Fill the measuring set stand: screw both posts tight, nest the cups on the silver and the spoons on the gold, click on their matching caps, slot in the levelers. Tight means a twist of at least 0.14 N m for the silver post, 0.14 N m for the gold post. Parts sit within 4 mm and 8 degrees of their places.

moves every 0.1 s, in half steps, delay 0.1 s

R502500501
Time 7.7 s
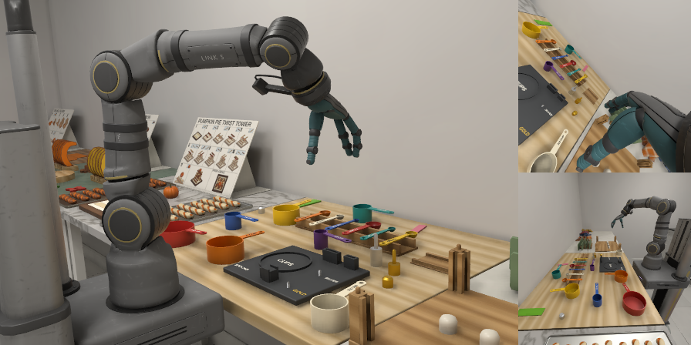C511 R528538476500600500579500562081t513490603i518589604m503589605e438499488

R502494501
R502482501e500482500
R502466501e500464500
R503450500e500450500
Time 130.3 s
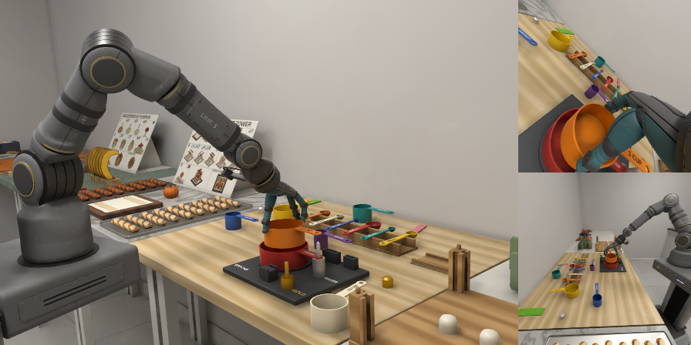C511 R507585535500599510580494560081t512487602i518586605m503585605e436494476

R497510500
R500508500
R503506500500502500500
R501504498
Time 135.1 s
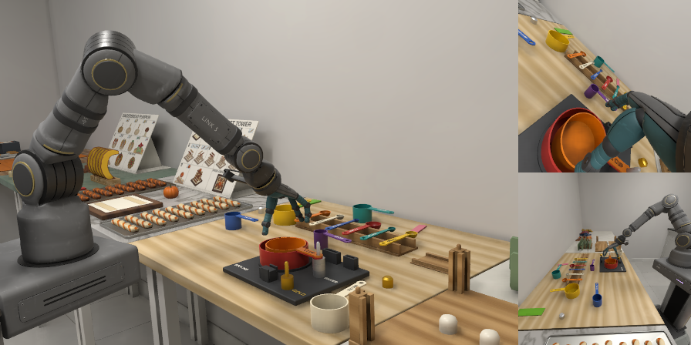C511 R508584535501599510580494559081t513483600i518592603m503595602e435493477

R499496502i500503498
Ri500503498
Ri500503498
B500500501
B504497508
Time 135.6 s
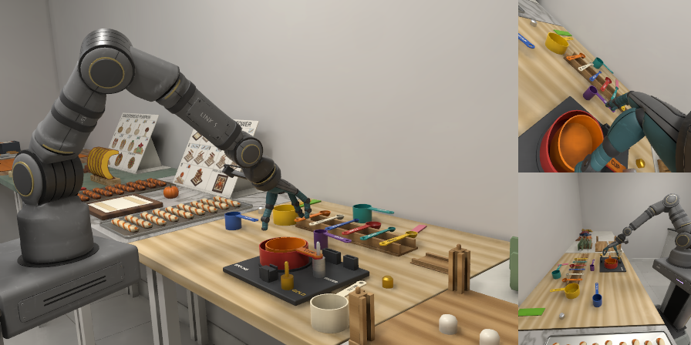C511 R508583535500599510580494559081t513483600i517592603m503595602e435493477

B512492521
B521485536
B529480550
B535476560
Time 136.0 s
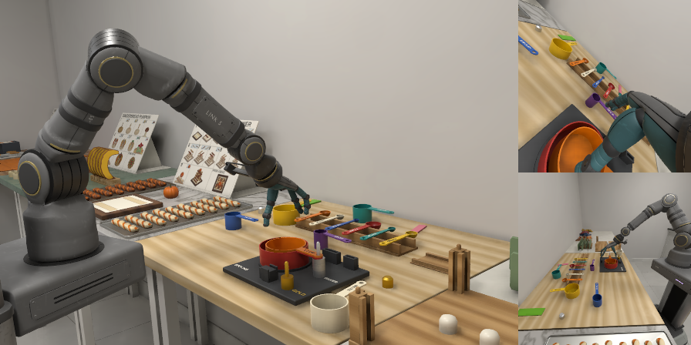C511 R510583546500599510575493565081t513483600i517592603m503595602e445493485

B539474568
B542473572
B543472573
B542473571
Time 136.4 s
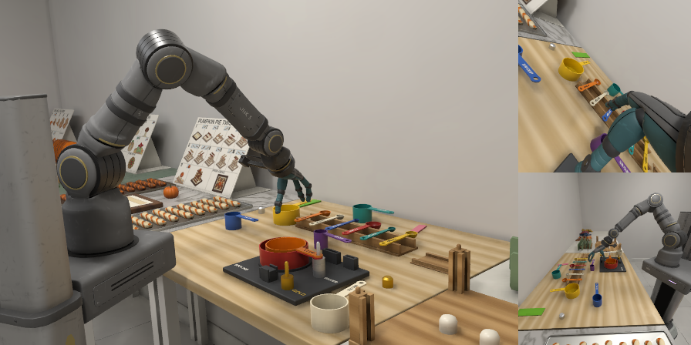C511 R514583578498599510561493579081t513483600i517592603m503595602e462493505

Ri500504497 B538475565
Ri500504497 B533479556
Ri500503497 B526483544
Ri501503498 B517488530
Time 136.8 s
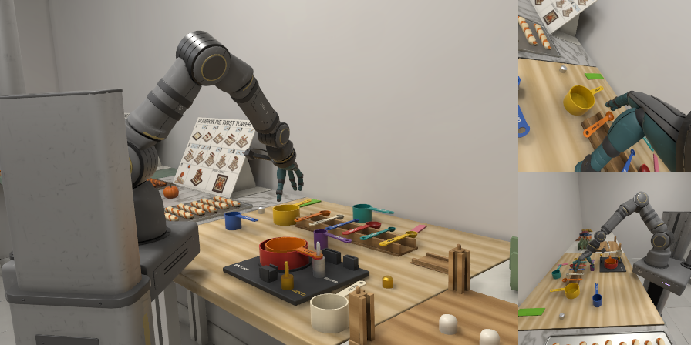C511 R512583607496599509545494589081t513483600i517593603m503595602e474493524

B508494515
hold
hold
hold
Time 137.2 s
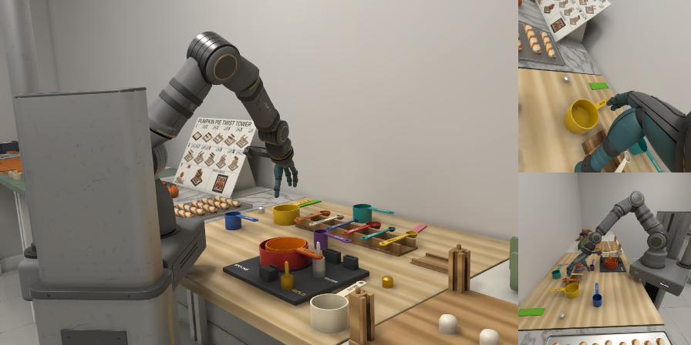C511 R510583613496599509541494591081t513483600i518595601m503595602e475493527

hold
R500506510497518500500t500501501i500499501m500498501
R501510518496536499500m500499500
R500508526497548498500i500497501m500498501
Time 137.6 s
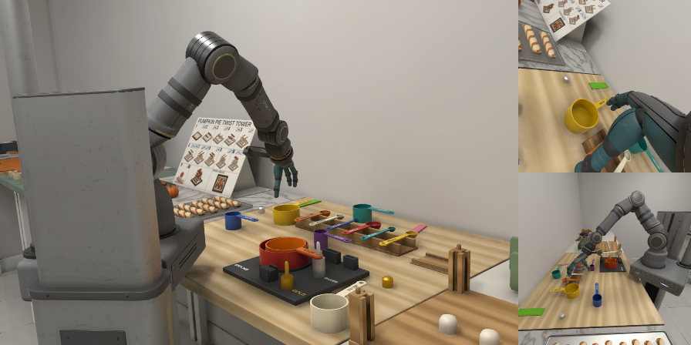C511 R510584613496600508547495588081t512483600i518595601m503594603e471490533

R502504524498548496500t500503501i500496501
R503500520500546497500t500508502i499494502m500497501
R502500517498546499500t500503501i499500500m500499500
R504504518497548498500t500506502i500498501m500498500
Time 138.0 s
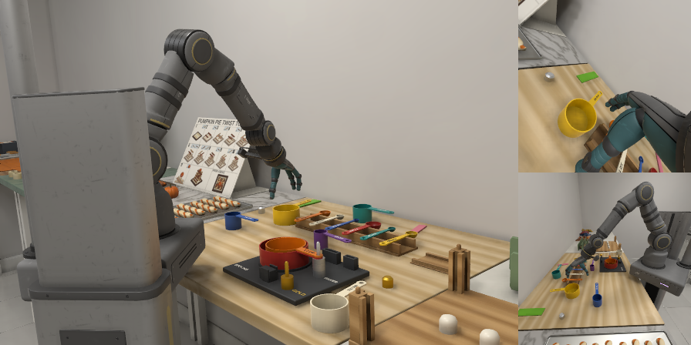C511 R510586617499600508571496571081t513488602i518590603m503592604e456487551

R503506520497554498500t500509502i500495501m500497500
R504506524495560496500t500511503i500493502m500496501e401542595
R503510525494568498500t500495499i500503499m500502500
R505514529494578498500m500503500
